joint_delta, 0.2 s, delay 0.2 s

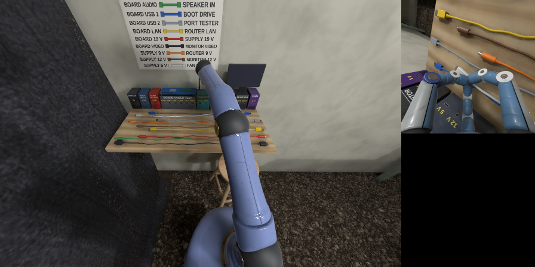R joints -14 44 -2 44 -29 105 -71, 599 2 30, -10 -53 -84, 17 82 -54, 1, tips 0 -6 130, 9 3 131, -9 4 132. Torso joints 262. Base. Head 0 44. Camera 22 151 440, 72 0 -69, 0 -100 0

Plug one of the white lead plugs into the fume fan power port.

R526473502531498474462499t500504498i490496494m510495493 B500500500
